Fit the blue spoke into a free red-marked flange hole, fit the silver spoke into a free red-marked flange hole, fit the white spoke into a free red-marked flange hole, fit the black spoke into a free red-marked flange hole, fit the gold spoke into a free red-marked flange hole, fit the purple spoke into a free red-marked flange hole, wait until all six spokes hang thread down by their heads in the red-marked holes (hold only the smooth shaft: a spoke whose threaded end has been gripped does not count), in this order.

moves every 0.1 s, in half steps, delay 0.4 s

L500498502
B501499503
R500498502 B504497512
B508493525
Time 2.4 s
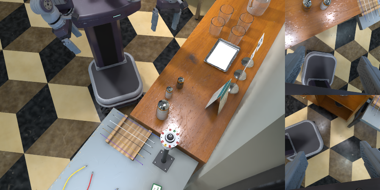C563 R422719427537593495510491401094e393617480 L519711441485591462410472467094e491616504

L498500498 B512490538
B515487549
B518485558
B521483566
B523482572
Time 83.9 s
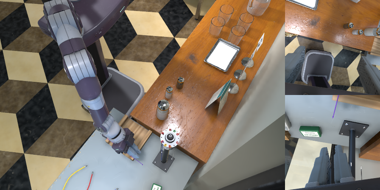C563 R488768313554576463533521592013e447657357 L542686473513591462452472417094e480591504

R493516505509516494500
R497506504505508497500
hold
hold
R500498502500500500500
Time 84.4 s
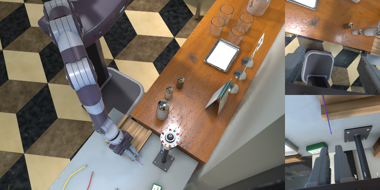C563 R485776314552576462556502583013e447665355 L542686473513591462452472417094e480591504

hold
R500500502
R500518498
R501536494
R508544489
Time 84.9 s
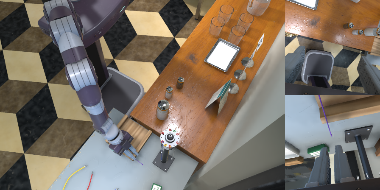C563 R485777314552577462558500581013e447666355 L542686473513591462452472417094e480591504

R515542487
R519536488
R519526488
R516520491
R512514492
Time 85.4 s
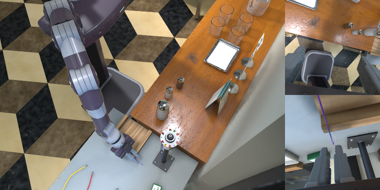C563 R486785312552577463558500581013e447673355 L542686473513591462452472417094e480591504

hold
R500500500
hold
hold
R500496500500502500487
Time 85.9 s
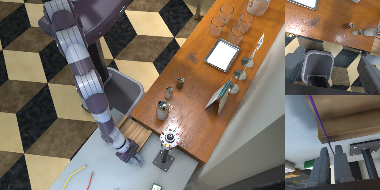C563 R490792309552577463558500581013e449683356 L542686473513591462452472417094e480591504

hold
R500498502500500500500
hold
R500496502
R497486504
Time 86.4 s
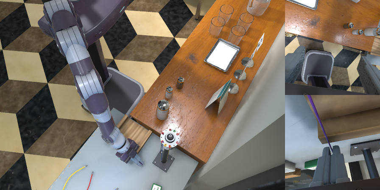C563 R490792309552577462559500581001e449683356 L542686473513592462452472417094e480591504

R495474503
R491464506
R485460511
R480462516
R480468518
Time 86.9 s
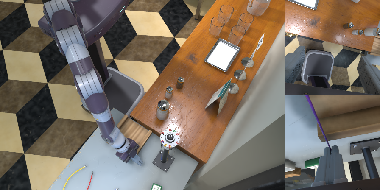C563 R490790309552577462559500581000e449682356 L542686473513592462452472417094e480591504

R485482511
R495494505
R500498502
hold
R500492502
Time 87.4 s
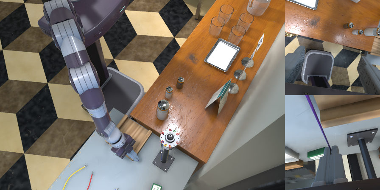C563 R486782311552577462559500581000e448671355 L542686473513592462452472417094e480591504

R496470501495504495500
R492444500492510488500
R492424500489514485500
R493414503487516483500
R499402504484518480500
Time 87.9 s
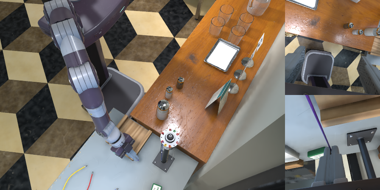C563 R486780312552576462559500581000e447670355 L542686473513592462452472417094e480591504

R503392505480520480500
R509380506478522479500
R515372507476524479500
R520368510472526478500
R524366511470528478500
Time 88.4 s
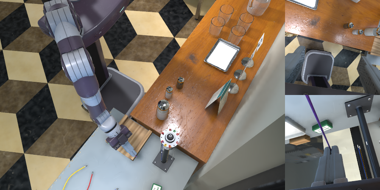C563 R485758312556563445570500571000e446656358 L542686473513592462452472417094e480591504

R529364510469528480500
R531366510469526481500
R534368511467526483500
R536368511467528483500
R540368512464528485500
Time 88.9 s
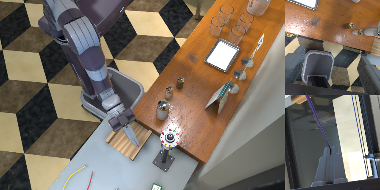C563 R489725314549537421585500553000e452637370 L542686473513592462452472417094e480591504

R543368511464528487500
R543370511463530490500
R545370509463530490500
R549372510463530492500
R549376508460530494500
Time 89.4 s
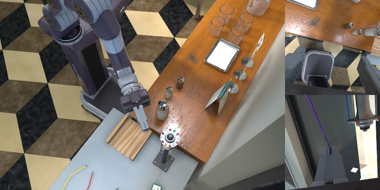C563 R499690316532505405595500532000e460624388 L542686473513592462452472417094e480591504

R548382506460528496500
R546392503462528498500
R541406500465526501500
R535418497467524501500
R530436494469520504500
